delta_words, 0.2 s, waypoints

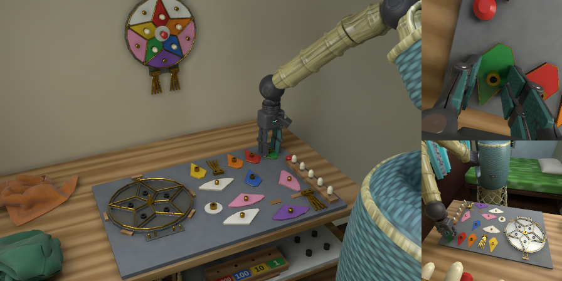R 189 808 1377, 0 100 -2, -90 -1 -44, 40. Camera 1626, -1 49 87, 100 3 0

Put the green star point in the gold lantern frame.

R down 1 near 1 tipaway 0 close 1
